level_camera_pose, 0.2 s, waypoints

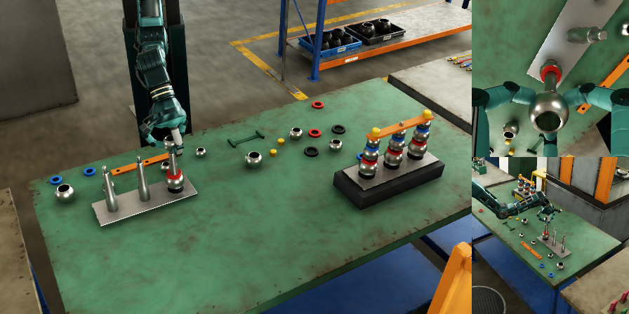R -182 823 1094, 2 100 0, -49 1 87, 38, tips 0 -29 138, 23 13 136, -23 13 136. Base. Camera 1806, 0 62 79, 100 0 0
R454706523502600500451501587038t500500500i500500500m500500500 B500500500

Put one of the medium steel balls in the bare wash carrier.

R454713524500600500451500587023t500505498i492494496m508494496
